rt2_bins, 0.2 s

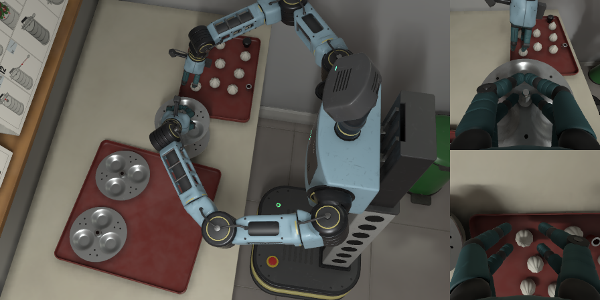R 529 -330 808, 19 0 -98, -1 -100 0, 39, tips 19 -27 131, 19 27 131, -19 27 131, -19 -27 131. L 519 -129 903, -6 -74 -67, -100 7 0, 0, tips 19 6 130, 19 -7 131, -19 -17 131, -19 17 131. Base. Camera 305 699 2390, 4 -44 -90, -99 -14 3

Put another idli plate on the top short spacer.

0 128 128 128 128 128 128 166 128 128 128 128 128 128 128 128 128 128 128 128 128 128 107 128 128 128 254 128 128 128 128 128 128 128 128 128 128 128 128 128 128 128
